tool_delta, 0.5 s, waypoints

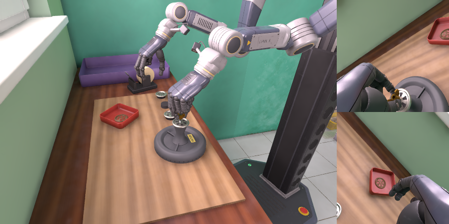R -64 318 770, 0 100 0, -88 0 -48, 57, tips 15 10 124, 24 83 125, 6 83 125, -10 40 66, -22 40 60. L 35 351 539, -1 100 0, 92 0 39, 0, tips 15 -37 124, 16 -58 125, 7 -45 63, -10 -43 56, -22 -42 51. Base. Camera 477, 0 54 84, 100 1 0

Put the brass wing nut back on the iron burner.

R502500500500500499499t500500500i500500500m500500500r500501499l500500499 L499500500500500500499t502485495i502514495m500500500r500501501l501501501 B500500500
